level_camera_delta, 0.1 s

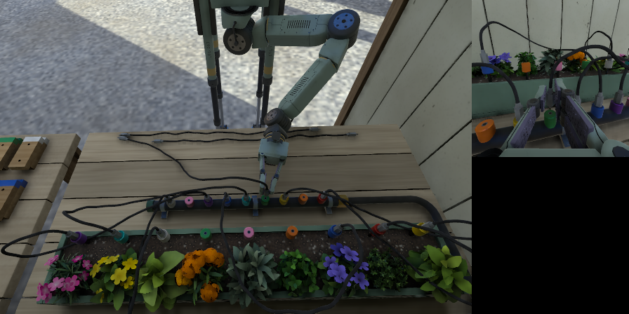R 74 604 302, -21 0 -98, -98 0 21, 14. Base. Camera 716, -2 83 55, 100 2 0

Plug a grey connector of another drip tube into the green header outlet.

R500500500500500500486 B500500500
